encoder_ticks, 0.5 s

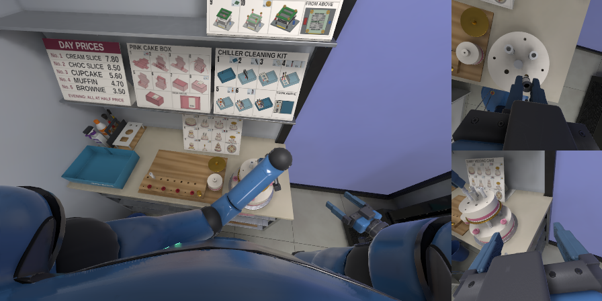R joints 78 -1 107 70 -111 -80, 331 -465 291, 81 42 -41, 46 -89 0, 94. L joints -51 25 98 -17 -110 44, 452 -155 312, 34 1 -94, 0 -100 -1, 17. Torso joints 845. Base. Camera 102 3 940, 58 4 -82, 7 -100 0
2941,2042,3270,2846,790,1132,94,1463,2337,3165,1858,794,2547,17,845,0,0,2048

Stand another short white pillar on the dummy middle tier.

2941,2043,3267,2847,789,1132,94,1459,2326,3139,1863,832,2559,0,845,0,0,2048
